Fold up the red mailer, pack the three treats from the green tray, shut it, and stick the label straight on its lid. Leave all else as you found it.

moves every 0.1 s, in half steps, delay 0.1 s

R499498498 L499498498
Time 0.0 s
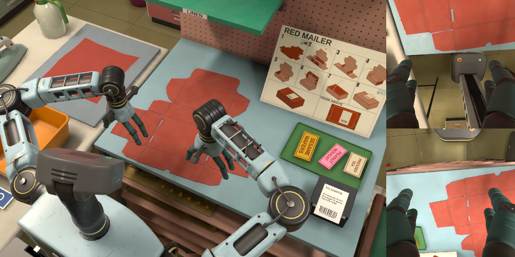C553 R502757414500600500416500555112t519434631i519566631m481566631r481434631e544713350 L436756447500600500584500445112t519566631i519434631m481434631r481566631e361714440

R499494498 L499494498
R499480498e500482500 L499480498e502482501
R501462498e500464500 L499460498e502462501
R501444498e500448500 L501444496e502446501
R501438496e500444500 L499438496e502442501
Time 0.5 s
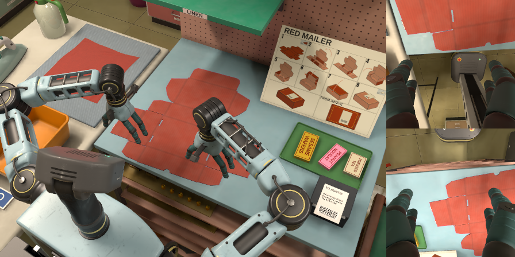C553 R502753414500600500416500555112t519434631i519566631m481566631r481434631e544708350 L436753447500600500584500445112t519566631i519434631m481434631r481566631e361709440

R499444496e500444500 L499444496e502444501
R499458498e500454500 L499458498e502454501
hold
hold
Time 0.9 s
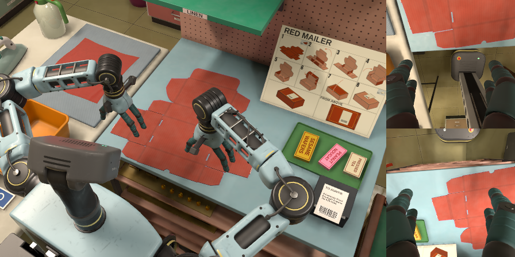C553 R502745414500600500416500555112t519434631i519566631m481566631r481434631e544700350 L436744447500600500584500445112t519566631i519434631m481434631r481566631e361701440

hold
hold
B498498502
B493488508
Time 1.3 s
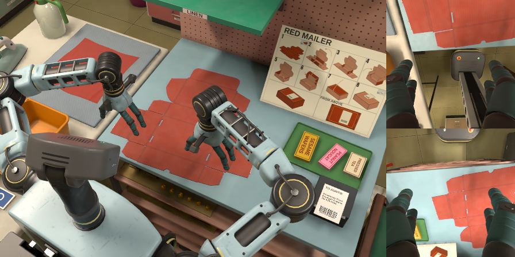C553 R502745414500600500416500554112t519434631i519566631m481566631r481434631e544700350 L436744447500600500584500446112t519566631i519434631m481434631r481566631e360701439

B485476516
B480467521
B481469520
B488480513
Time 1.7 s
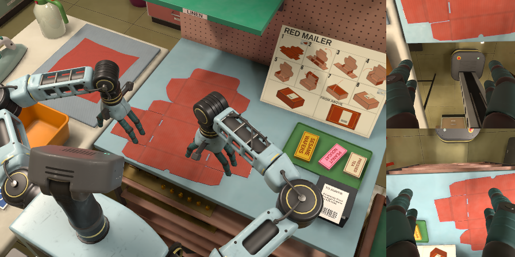C553 R504744404500600500413500550112t519434631i519566631m481566631r481434631e549700344 L436743434500600500587500450112t519566631i519434631m481434631r481566631e361701424

hold
hold
hold
hold
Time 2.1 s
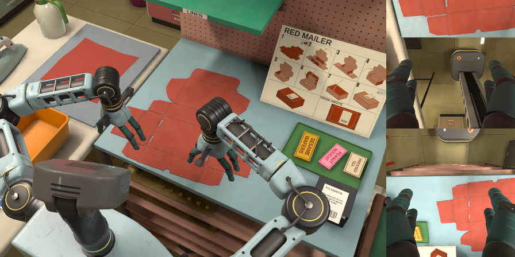C553 R504745406500600499413501549112t519434631i519566631m481566631r481434631e549700344 L435744435500600499587500451112t519566631i519434631m481434631r481566631e361701422

hold
R503496487
hold
hold
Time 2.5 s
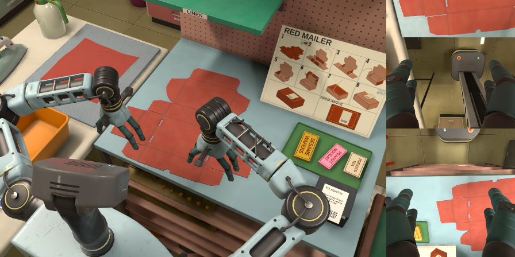C553 R504744404500600500413500549112t519434631i519566631m481566631r481434631e550700343 L436743433500600500587500451112t519566631i519434631m481434631r481566631e361701422

hold
hold
hold
hold
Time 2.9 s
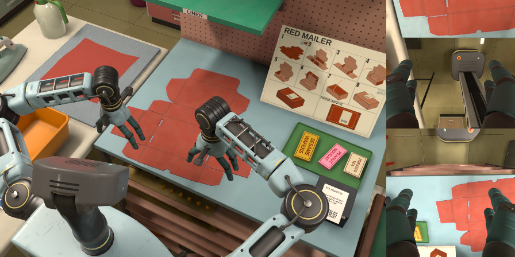C553 R504744404500600500413500549112t519434631i519566631m481566631r481434631e550700344 L435744433500600500587500451112t519566631i519434631m481434631r481566631e361701422

hold
E491501
E469503
E441506
E422508
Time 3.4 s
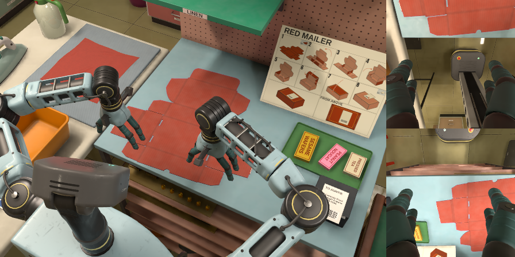C553 R504744404500600500413500549112t519434631i519566631m481566631r481434631e550700344 L435744433500600500587500451112t519566631i519434631m481434631r481566631e361701422

E426508
E449505
hold
hold
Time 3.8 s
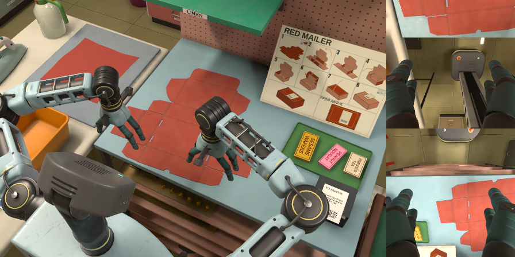C553 R504744404500600500413500549112t519434631i519566631m481566631r481434631e550700344 L435744433500600500587500451112t519566631i519434631m481434631r481566631e361701422

hold
hold
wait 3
L505502492496502498500
L514508481488504493500
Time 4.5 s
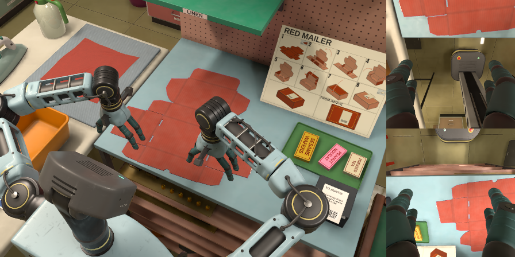C553 R504744404500600500413500549112t519434631i519566631m481566631r481434631e550700344 L435744433500600499587500451112t519566631i519434631m481434631r481566631e361701422

L530514465479508485500
L547520447465512475500
L565520428450514463500
L582514412438514452500
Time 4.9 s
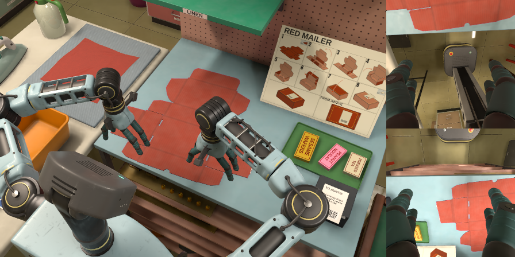C553 R504744404500600500413500549112t519434631i519566631m481566631r481434631e550700344 L442747426511598483583481447112t519566631i519434631m481434631r481566631e361704422

L596500401426510440500e505554508
L609478402417500429500e502564506
L615454417409486420500e504574502
L620432450403470415500
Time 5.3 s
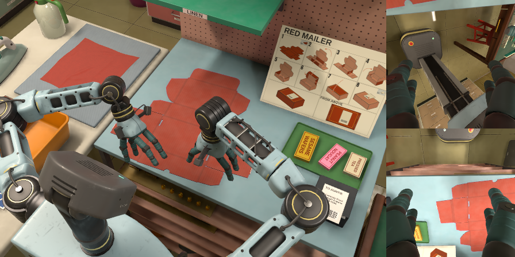C553 R504744404500600500413500549112t519434631i519566631m481566631r481434631e550700344 L459745409541572444566434464112t519566631i519434631m481434631r481566631e363713424

L617418497400448414500
L609422559397426421500
L591448625396402433500
L570490695393382452500
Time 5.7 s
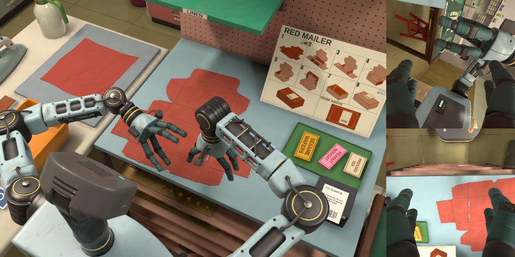C553 R504744404500600500413500549112t519434631i519566631m481566631r481434631e549700344 L479731414581510442530409527112t519566631i519434631m481434631r481566631e361726422

L555526754387370472500e505594471
L553546791378372487500e544590486
L557560794366384495500e588586501
L564586760355406502500
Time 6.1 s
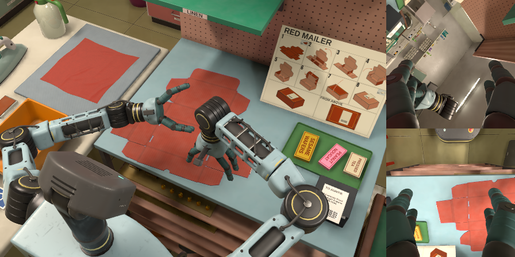C553 R504744404500600500413500549112t519434631i519566631m481566631r481434631e550700344 L489734459598482512480446582112t519566631i519434631m481434631r481566631e366740419

L576624694342430508500e640576501
L589666607335456520500e650560497
L593694516340480540500e643530501
L569696456362496566500e621484515
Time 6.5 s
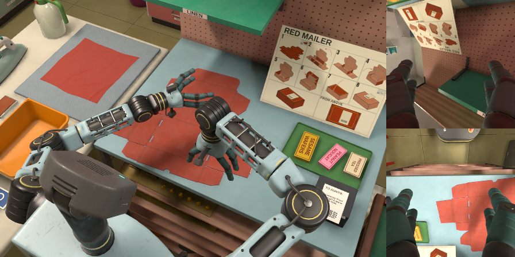C553 R504744404500600500413500549112t519434631i519566631m481566631r481434631e550700344 L502758485588519543453521586112t519566631i519434631m481434631r481566631e388748420

L515674438390502589500e593438531
L448636455416498603500e567408538
L390594484436488605500e550398537
L358550508450478600500e540396529
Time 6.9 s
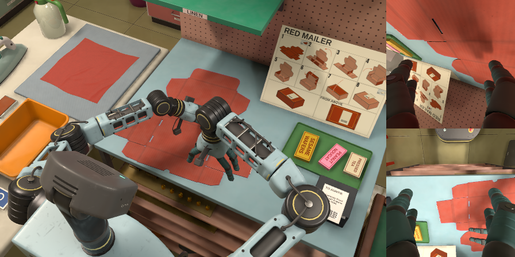C553 R504744404500600500413500549112t519434631i519566631m481566631r481434631e550700343 L499786476563576517436537568112t519566631i519434631m481434631r481566631e400738425

L348512521463470590500e533406522
L352484525471468578500e529418515
L369466524477468564500e527430509
L390460520483472551500e521444503
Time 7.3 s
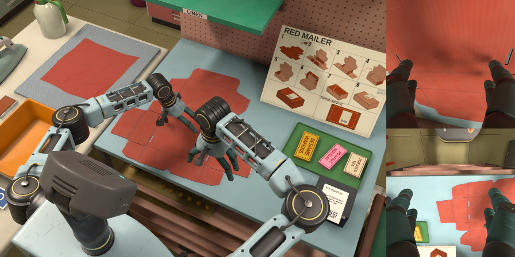C553 R504744404500600500413500549112t519434631i519566631m481566631r481434631e550700343 L475787479521598507415514550112t519566631i519434631m481434631r481566631e403724429

L415460516489478538500e517456501
L443470510494484525500
L467482504
L486492500500496507500
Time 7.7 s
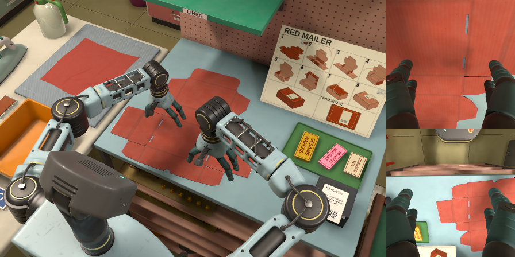C553 R504744404500600500413500549112t519434631i519566631m481566631r481434631e550700343 L463782482504600503409502541112t519566631i519434631m481434631r481566631e404718429

hold
hold
L499498498
hold
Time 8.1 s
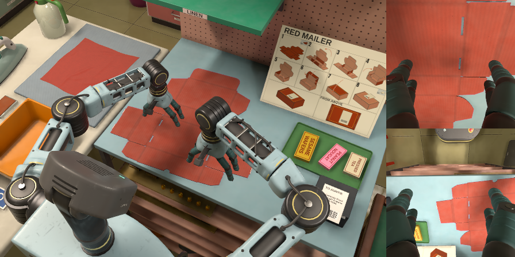C553 R504744404500600500413500549112t519434631i519566631m481566631r481434631e550700343 L463782482502600503408501540112t519566631i519434631m481434631r481566631e404718429

R501506497502502503500t500511500i500490500m500490500r500510500 L499508498502500499500
R506522494506506510500t500512500i500488500m500488500r500512500 L498528497506500498500
R511542491515510519500t500511500i500489500m500489500r500511500 L498550497510500496500
R515562486520516528500t500510499i500490499m500490499r500510499 L498566497511500498500
R515572483525520532500t500511500i500489500m500489500r500511500 L498566497510500496500
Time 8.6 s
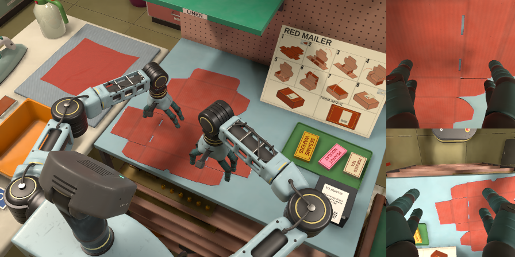C553 R505749404494600504415493552091t519447631i519554632m481554632r481446632e554704338 L463787482503600506408500540112t519566631i519434631m481434631r481566631e403721429

R513578480527522535500t500511500i500489500m500489500r500511500 L500560496
R509568480524520530500t500512500i500489500m500489500r500511500 L498544497
R505544485516512521500t500510500i500489500m500489500r500511500
Rt500505500i500491500m500491500r500509500
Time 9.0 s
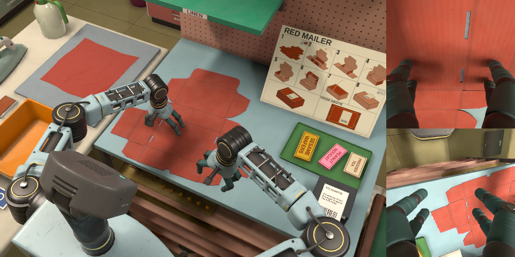C553 R507760401478595520425470559064t519461631i519542631m481542631r481458631e560713325 L463796482504599509408500540112t519567631i519434631m481434631r481566631e402725429

Rt500503500i500496500m500496500r500504500
Rt500502500i500497500m500497500r500503500
Rt500509498i500488498m500488498r500512498
Rt500503499i500495499m500495499r500505499
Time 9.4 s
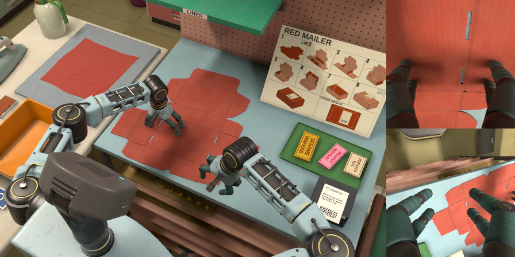C553 R507762401475594522426467559053t519466631i519535631m481535631r481465631e561714324 L463796482504599509408500540112t518567631i519434631m481434631r481566631e403725429

R498510497504502507500t500499500i500501500m500501500r500499500 L497512499t501498501
R498524494510504512500
R501534490515508519500 L497514499
R501538487516508521500 L498514497i500501501
